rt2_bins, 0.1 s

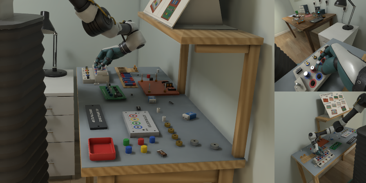R 401 -304 59, -50 49 -71, 70 72 0, 6, tips 15 32 124, 16 62 126, 7 44 66, -10 42 59, -22 41 53. Base. Camera -1236 -644 474, 95 9 -31, 10 -99 4

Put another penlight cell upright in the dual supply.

0 128 126 133 122 122 126 240 128 128 128 128 128 128 128 128 128 128 128 130 128 128 128 128 128 128
